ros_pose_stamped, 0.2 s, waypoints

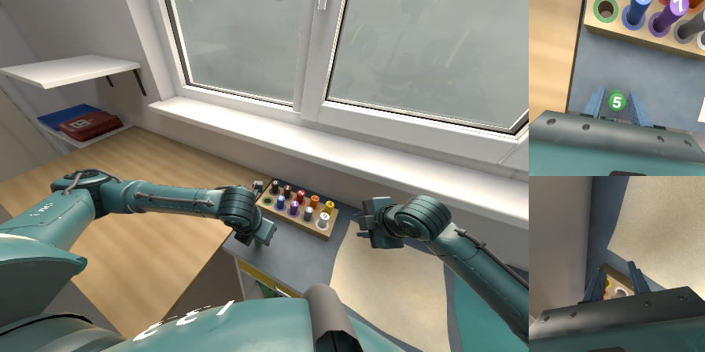R 470 -159 848, 48 15 -86, -82 -28 -50, 38. L 378 110 830, 32 -8 -94, -26 -97 0, 41. Base. Head 15 42. Camera 110 22 1302, 72 19 -67, 26 -97 0
right_pose: {position: {x: 0.4699, y: -0.1591, z: 0.8483}, orientation: {x: -0.785, y: 0.563, z: -0.154, w: 0.209}}
right_gripper: {position: 0.0385}
left_pose: {position: {x: 0.3778, y: 0.1097, z: 0.8300}, orientation: {x: 0.977, y: -0.129, z: 0.166, w: 0.021}}
left_gripper: {position: 0.0406}
base: {forward: 0.0000, left: 0.0000, turn_left: 0.000}
head: {pan: 0.262, tilt: 0.732}

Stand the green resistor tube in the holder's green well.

right_pose: {position: {x: 0.4698, y: -0.1589, z: 0.8485}, orientation: {x: -0.784, y: 0.563, z: -0.154, w: 0.209}}
left_pose: {position: {x: 0.3781, y: 0.1097, z: 0.8274}, orientation: {x: 0.977, y: -0.129, z: 0.167, w: 0.021}}
base: {forward: -0.0001, left: 0.0000, turn_left: 0.000}
